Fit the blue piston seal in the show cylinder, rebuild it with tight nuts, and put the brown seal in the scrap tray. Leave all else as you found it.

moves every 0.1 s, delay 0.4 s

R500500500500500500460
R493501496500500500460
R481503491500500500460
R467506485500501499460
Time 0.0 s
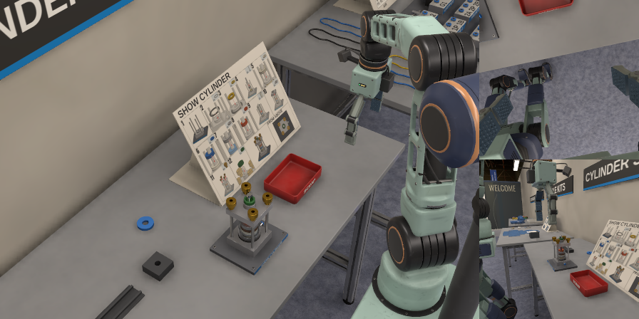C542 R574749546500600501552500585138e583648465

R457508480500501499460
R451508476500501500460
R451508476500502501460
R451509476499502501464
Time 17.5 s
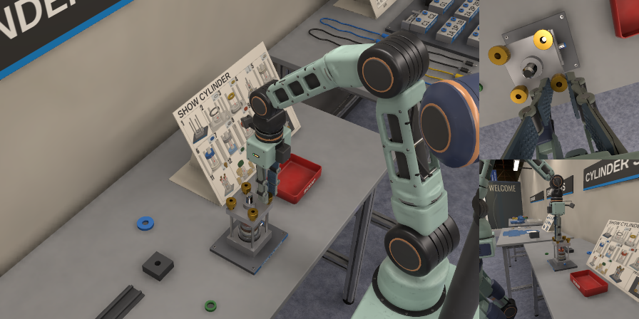C542 R516776517500600500544500590023e565652469

R500500500499445501500
R500500500500445500500
R500500500500445500500
R500500500500445500500
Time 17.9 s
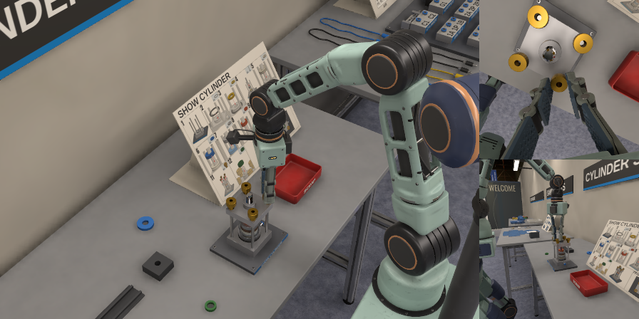C542 R516776517500600500463500593023e567652471

R500500500499445501500
R500500500499446501500
R500500500500450500500
R500500500500468500500
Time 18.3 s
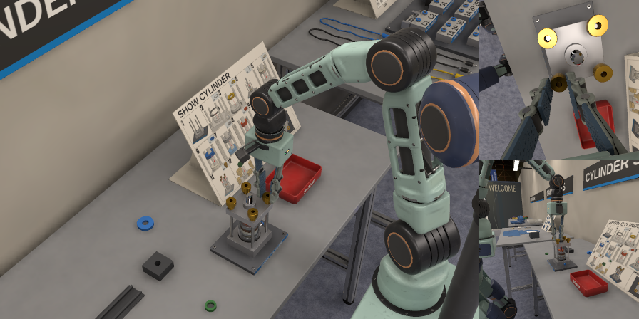C542 R516776517500600500406500535023e569652474

hold
hold
hold
R500500500500500500510
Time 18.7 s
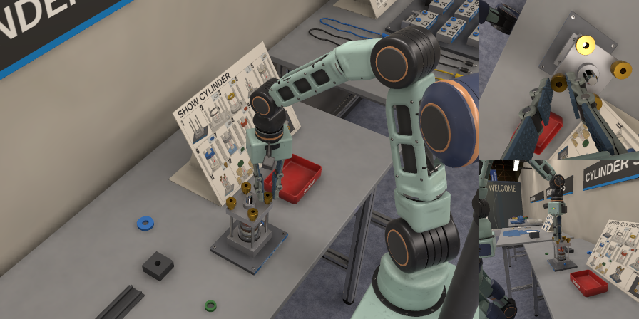C542 R516776517500600500404500471023e571653476

R500500500500504500507
R500500500500523500500
R500500500500544500500
R500500500501553500500
R500500500501556500500
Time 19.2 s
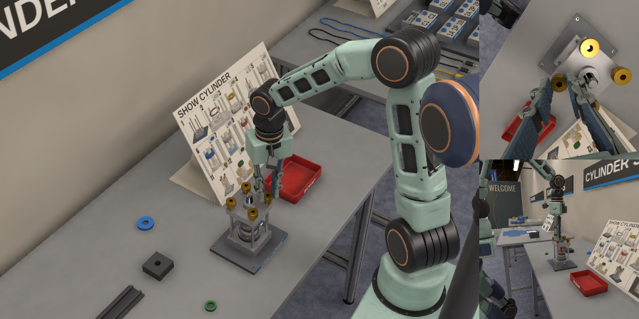C542 R517776517500600500405500468026e571653476

R500500500500555499500
R500500500500555499500
R500500501500555499500
R500500500500556500500
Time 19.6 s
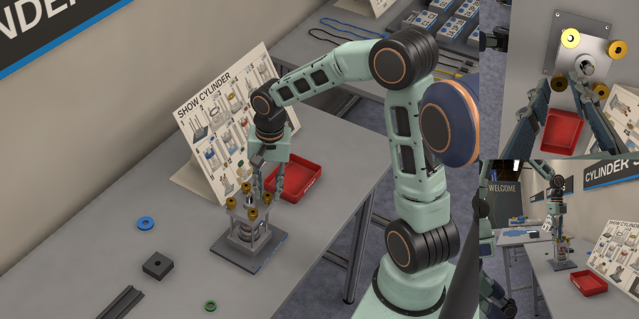C542 R516776517499600500405499532031e569652473

R500500500501555500500
R500500500501555500500
R500500500500555500500
R500500500500554499500
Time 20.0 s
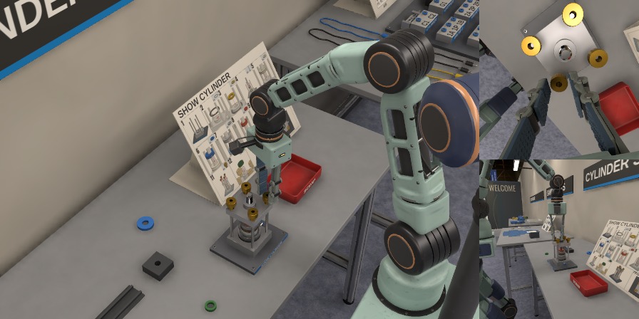C542 R516776517500600500459500591031e566652471

R500500500500554499500
R500500500500555500500
R500500500501554500500
R500500500501555500500
